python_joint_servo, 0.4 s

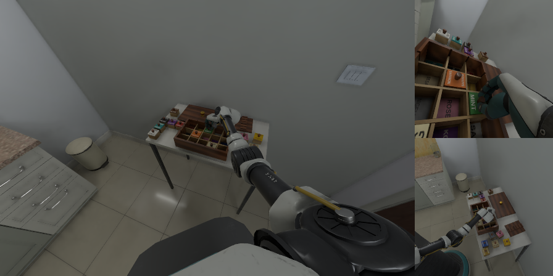R joints 47 12 45 40 -52 -40, 688 -274 72, 18 13 -97, 90 37 22, 9, tips 14 34 124, 24 59 126, 6 58 125, -10 43 56, -22 41 51. Torso joints 447. Base. Camera 68 -32 699, 63 -23 -74, -35 -94 0
arm.servo_j([0.819, 0.206, 0.786, 0.697, -0.915, -0.701])
arm.gripper.move(0.009)
arm.move_thumb(0.014, 0.034, 0.124)
arm.move_index(0.024, 0.059, 0.126)
arm.move_middle(0.006, 0.058, 0.125)
arm.move_ring(-0.010, 0.043, 0.056)
arm.move_little(-0.022, 0.041, 0.051)
torso.move(0.447)
base.move(0.000, 0.000, 0.000)

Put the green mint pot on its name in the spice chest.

arm.servo_j([0.818, 0.206, 0.787, 0.696, -0.916, -0.700])
arm.gripper.move(0.014)
arm.move_thumb(0.014, 0.031, 0.124)
arm.move_index(0.024, 0.063, 0.126)
arm.move_middle(0.006, 0.061, 0.125)
arm.move_little(-0.021, 0.041, 0.051)
